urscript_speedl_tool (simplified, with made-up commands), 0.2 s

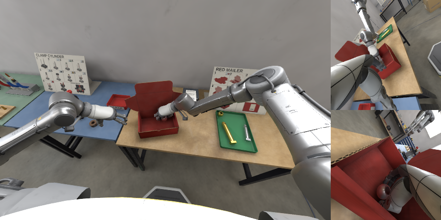R -9 648 475, -5 94 34, -99 0 -14, 50, tips 13 18 134, 26 85 135, 7 83 135, -12 46 66. L -276 519 336, -4 98 17, -97 0 -23, 104, tips 9 10 133, 25 -111 135, 7 -113 135, -11 -43 71. Base. Head 6 50. Camera 671, 0 77 64, 100 0 0

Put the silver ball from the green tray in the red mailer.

right: speedl(in_tool([-0.006, -0.001, -0.015, 0.00, 0.00, 0.00]), a=5)
right: rq_move(137)
right: set_thumb([0.000, 0.000, 0.000])
right: set_index([0.004, -0.006, 0.000])
right: set_middle([0.000, 0.000, 0.000])
right: set_ring([0.003, -0.003, 0.007])
left: speedl(in_tool([0.000, 0.000, 0.000, 0.00, 0.00, 0.00]), a=5)
left: rq_move(0)
left: set_thumb([0.000, 0.000, 0.000])
left: set_index([0.000, 0.000, 0.000])
left: set_middle([0.000, 0.000, 0.000])
left: set_ring([0.000, 0.000, 0.000])
set_base([0.000, 0.000, 0.00])
set_head([0.00, 0.00])
